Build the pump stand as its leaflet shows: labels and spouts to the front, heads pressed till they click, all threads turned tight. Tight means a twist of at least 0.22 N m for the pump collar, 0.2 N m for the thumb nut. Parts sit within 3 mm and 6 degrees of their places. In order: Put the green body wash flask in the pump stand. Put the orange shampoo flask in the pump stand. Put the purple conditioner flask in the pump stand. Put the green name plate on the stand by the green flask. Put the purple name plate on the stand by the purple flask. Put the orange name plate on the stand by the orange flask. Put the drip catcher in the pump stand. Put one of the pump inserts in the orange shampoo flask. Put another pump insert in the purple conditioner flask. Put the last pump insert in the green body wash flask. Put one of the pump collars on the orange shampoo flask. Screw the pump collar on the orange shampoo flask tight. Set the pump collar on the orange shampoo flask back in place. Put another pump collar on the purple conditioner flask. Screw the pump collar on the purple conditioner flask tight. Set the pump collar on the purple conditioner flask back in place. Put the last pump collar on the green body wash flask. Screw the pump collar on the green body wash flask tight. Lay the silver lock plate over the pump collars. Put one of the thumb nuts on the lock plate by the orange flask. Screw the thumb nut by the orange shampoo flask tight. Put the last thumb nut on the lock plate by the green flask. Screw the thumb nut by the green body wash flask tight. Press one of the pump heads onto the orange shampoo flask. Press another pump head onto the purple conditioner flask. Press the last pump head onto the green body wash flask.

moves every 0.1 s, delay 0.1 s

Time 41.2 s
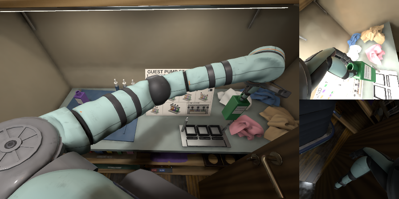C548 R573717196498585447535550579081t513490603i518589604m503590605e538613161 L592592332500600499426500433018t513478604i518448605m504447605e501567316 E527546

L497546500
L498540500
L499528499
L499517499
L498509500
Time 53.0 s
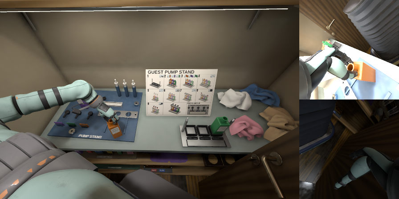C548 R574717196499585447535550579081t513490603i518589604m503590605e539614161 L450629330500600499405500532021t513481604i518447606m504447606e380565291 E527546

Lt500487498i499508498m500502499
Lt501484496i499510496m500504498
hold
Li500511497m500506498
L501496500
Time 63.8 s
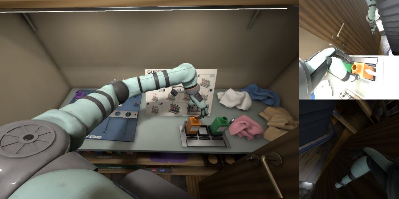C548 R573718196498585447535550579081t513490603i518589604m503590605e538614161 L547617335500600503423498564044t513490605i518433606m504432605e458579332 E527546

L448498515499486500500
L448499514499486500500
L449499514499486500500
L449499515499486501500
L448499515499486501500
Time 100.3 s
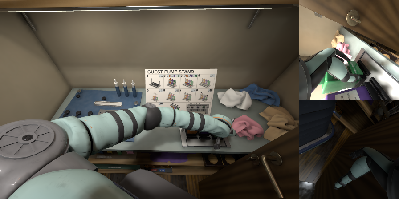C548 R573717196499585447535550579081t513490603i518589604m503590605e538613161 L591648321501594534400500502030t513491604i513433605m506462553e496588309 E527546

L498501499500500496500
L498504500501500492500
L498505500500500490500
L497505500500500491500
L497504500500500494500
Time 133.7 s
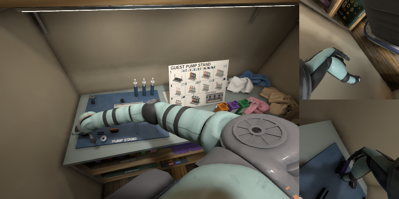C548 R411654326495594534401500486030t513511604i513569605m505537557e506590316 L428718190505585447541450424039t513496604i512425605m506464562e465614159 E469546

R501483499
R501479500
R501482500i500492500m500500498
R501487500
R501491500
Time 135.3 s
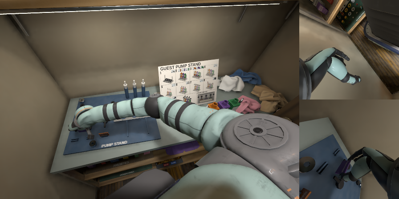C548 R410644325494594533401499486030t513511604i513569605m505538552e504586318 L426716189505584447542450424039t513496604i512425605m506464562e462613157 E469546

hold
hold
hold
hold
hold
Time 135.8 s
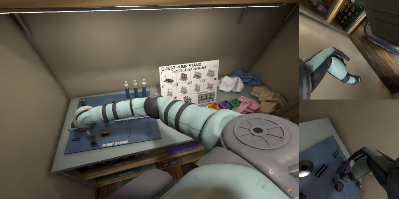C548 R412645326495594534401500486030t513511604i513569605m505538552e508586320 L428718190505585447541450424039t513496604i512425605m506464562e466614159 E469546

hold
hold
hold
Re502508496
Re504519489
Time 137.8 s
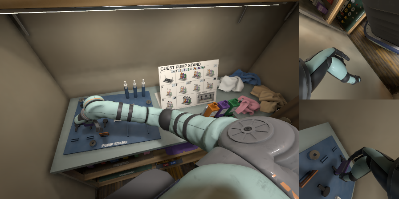C548 R430630328494594535401499485030t512511604i513569605m505538552e529603317 L428717190505585447541450424039t513496604i512425605m506464562e465614158 E469546

R555494506499499499500
R554494506
R553494507
R554494507500499499500
R554494506
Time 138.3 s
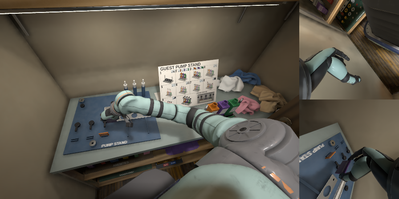C548 R459627332494594534401499484030t512511604i513569605m505538552e557603319 L428717190505585447541450424039t513496604i512425605m506464562e465614158 E469546

R554494506499499499500e553488494
R554494506
R554494506
R553494506
R553494507500499499500e551472483
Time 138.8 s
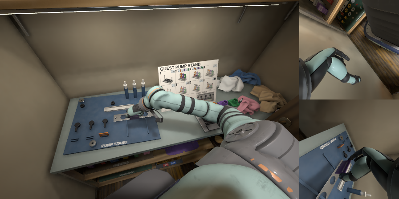C548 R488624335493594534402499483030t512511604i513569605m505538552e587593314 L427718190505585447541450424039t513496604i512425605m506464562e465614159 E469546

R553494507e549468479
R553494506499499500500e546463476
R553494506e542461473
R554493507e537462470
R553493507500499499500e531464469
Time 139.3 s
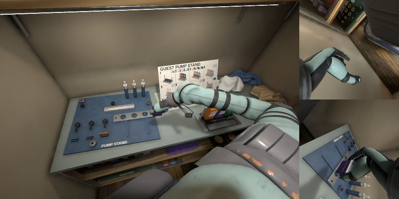C548 R517621339492594533402499481030t512511604i513569605m505538552e611574300 L427717190505585447541450424039t513496604i512425605m506464562e464614159 E469546

R553494507e525472467
R553494507e520482465
R553494508e515493465
R553493508500500499500
R553493507500499499500
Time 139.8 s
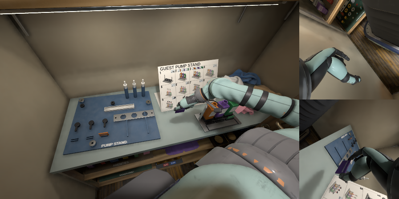C548 R546618343492594533402499479030t512511604i513569605m505538552e621566281 L427717190505585447541450424039t513496604i512425605m506464562e464614159 E469546

R553494507
R553494508
R553494508
R553494508500500499500
R553493507
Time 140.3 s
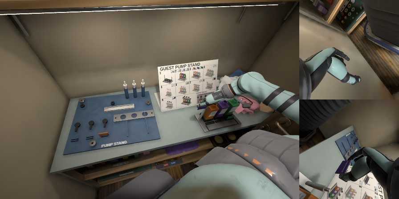C548 R576615346492594533402499478030t512511604i513569605m505538552e623566271 L427718190505585447541450424039t513496604i512425605m506464562e464614159 E469546

R553494507500499499500
R552498507
R551505508
R545518507
R537531505500500499500
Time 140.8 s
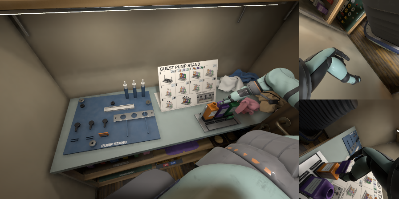C548 R604616350491594533403499476030t512511604i513569605m505538552e622567274 L427718190505585447541450424039t513496604i512425605m506464562e464614159 E469546

R524542504
R512549502
R504548501
R500543500
R499531500
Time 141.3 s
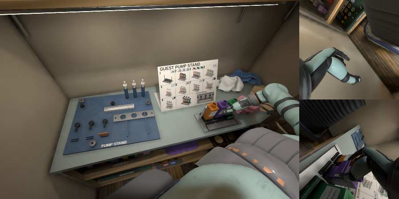C548 R613640351491594533403499476030t512511604i513569605m505538552e616581280 L427717190505585447541450424039t513496604i512425605m506464562e464614159 E469546

R499519500
R499511500
R499505500
hold
hold
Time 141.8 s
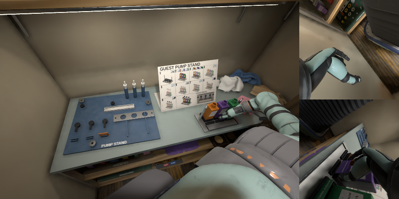C548 R613648351492594533403500476030t512511604i513569605m505538552e614585281 L427717190505585447541450424039t513496604i512425605m506464562e464614159 E469546

hold
hold
hold
R497499501
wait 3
R498501500500500496500
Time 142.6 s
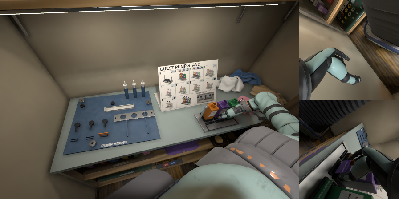C548 R613648351492594533403500476030t512511604i513569605m505538552e614585281 L427717190505585447541450424039t513496604i512425605m506464562e464614159 E469546

R497503500501500491500
R497503500502500490500
R497503500502500491500
R498503500
R498503500
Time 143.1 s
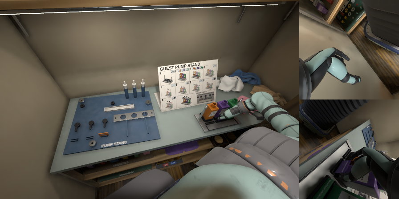C548 R613651352505593536404514477030t512511604i513569605m505538552e615585278 L427718190505585447541450424039t513496604i512425605m506464562e464614159 E469546

R497502500
R496500499
R496499499499500501500
R496499499499500503500
R499500500499500506500
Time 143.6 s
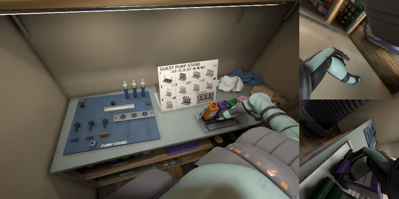C548 R612652351504594535404513477030t512510604i513569605m505538552e615586278 L427717190505585447541450424039t513496604i512425605m506464562e464614159 E469546

R501501501498500509500
R501502502498500508500
R501503502498500506500
R501502501
R500501500
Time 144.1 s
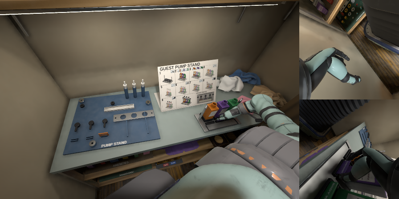C548 R612654351492594532403500476031t512510604i513568605m505538552e612588283 L427717190505585447541450424039t513496604i512425605m506464562e464614159 E469546

R499500500
hold
hold
R498499500500499500500t500505500i500496500
Rt500499500i500499500
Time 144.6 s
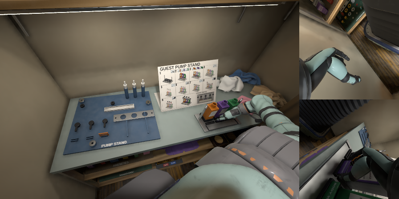C548 R613654351492594532403500476030t512510604i513568605m505538552e612588284 L427717190505585447541450424039t513496604i512425605m506464562e464614159 E469546

R498498500500499500500i500501500
Rt500499500i500502500
Rt500499500i500503500
Rt500498500i500503500
R498497500t500495500i500504500m500499504
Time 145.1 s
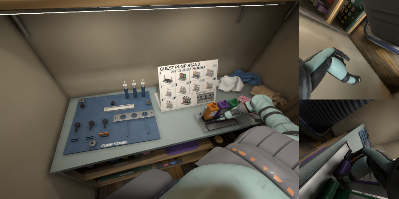C548 R612654351491594532403499475035t512507604i513571606m505538552e612588284 L427717190505585447541450424039t513496604i512425605m506464562e464614159 E469546

R498494500500501500500t500496500m500498506
R499492500t501498500m500499507
R499490499m500500505
R500488496m500500504
R500485494
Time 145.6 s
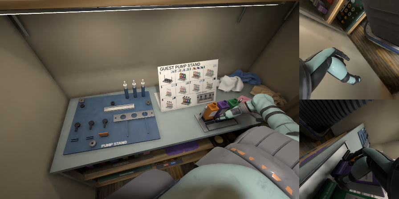C548 R612651351491594532403499476039t513504604i513574606m505536560e614586281 L427717190505585447541450424039t513496604i512425605m506464562e464614159 E469546

R500481496
R499476499
R498465500500500500500
R496454500
R486450499
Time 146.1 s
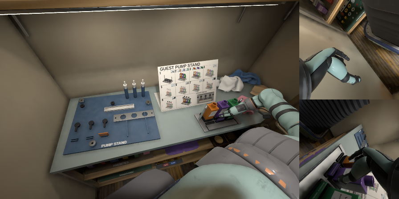C548 R612637349492594532403500476039t513504604i513574606m505536562e619577276 L427717190505585447541450424039t513496604i512425605m506464562e464614159 E469546

R475453498e511472488
R463466496
R452480494
R446492493500501501500
R444502493
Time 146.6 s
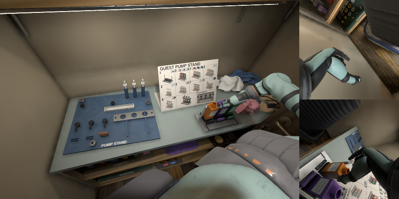C548 R595618347493594533403501476039t513504604i513574606m505536562e623568270 L427717190505585447541450424039t513496604i512425605m506464562e464613159 E469546

R444506493
R444507493
R444507493500500501500
R443507493500501501500
R443507493
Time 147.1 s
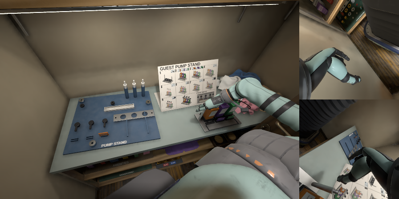C548 R565622343493594532403501478039t513504604i513574606m505536562e621572274 L427717190505585447541450424039t513496604i512425605m506464562e464613159 E469546

R443506493
R443506493
R444507492
R444507493500501501500
R443506493
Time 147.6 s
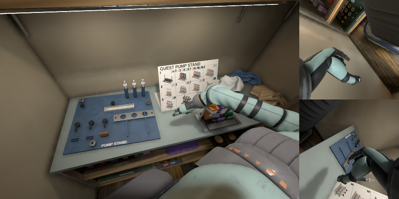C548 R535627339493594532402500479039t513504604i513574606m505536562e615578289 L427717190505585447541450424039t513496604i512425605m506464562e464613158 E469546

R443506493e471531529
R443506493e465538525
R443506492e460538523
R443507492501501500500e456536521
R443507493e452534518
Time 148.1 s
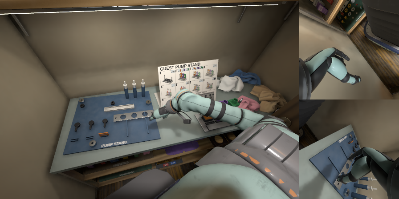C548 R505632335493594532402500480039t513504604i513574606m505536562e595596303 L427717190505585447541450424039t513496604i512425605m506464562e464614159 E469546

R443506493e449531515
R444506492500500501500e448527512
R444506492e447523509
R443507493e445519506
R444507492501500500500
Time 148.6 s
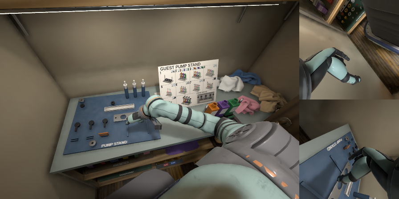C548 R476636331494594533402500481039t513504604i513574606m505536562e567610309 L428717190505585447541450424039t513496604i512425605m506464562e465613158 E469546

R444506492501501500500
R445506492
R448506492
R453505493
R465503495
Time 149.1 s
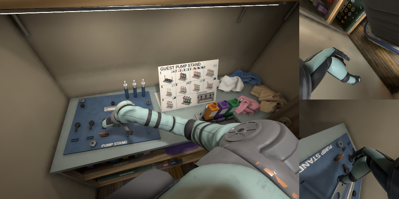C548 R447640327494594533402500482039t513504604i513574606m505536562e540612309 L428717190505585447541450424039t513496604i512425605m506464562e465614159 E469546

R477501496
R487500498
R494500499
hold
hold
